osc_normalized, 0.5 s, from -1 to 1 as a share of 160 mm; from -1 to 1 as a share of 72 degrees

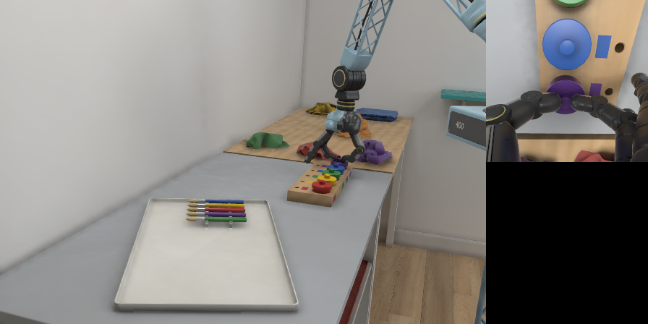R 313 -510 57, 3 -2 -100, 86 -51 3, 11, tips 0 -20 157, 30 99 175, 0 14 159, -30 99 175. Base. Camera 963 1181 510, -18 -95 -25, -98 18 4

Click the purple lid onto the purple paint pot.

[0.003, -0.001, -0.073, 0.007, 0.015, 0.000, 1.00, 0.000, 0.000, 0.000, 0.000, -0.018, 0.010, 0.000, 0.000, 0.000, 0.000, 0.000, 0.000, 0.000, 0.000, 0.000]
